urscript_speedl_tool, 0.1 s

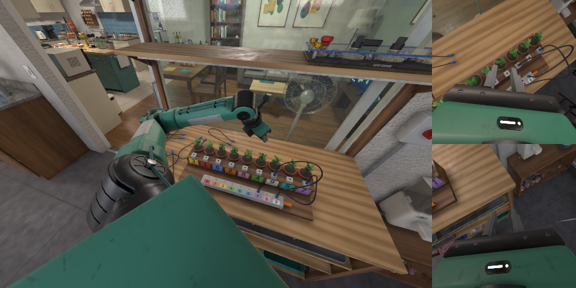R 512 511 -49, 42 74 52, 77 1 -63, 31. L 190 392 460, 50 83 25, 46 0 -89, 30. Base. Head 51 43. Camera 684, 0 69 73, 100 0 0

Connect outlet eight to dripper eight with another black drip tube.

speedl(in_tool([0.001, -0.004, -0.002, 0.00, 0.00, 0.00]), a=5) # right
rq_move(182) # right
speedl(in_tool([-0.003, -0.004, -0.001, 0.00, 0.00, 0.00]), a=5) # left
rq_move(185) # left
set_base([-0.114, 0.244, 0.07])
set_head([0.00, 0.00])
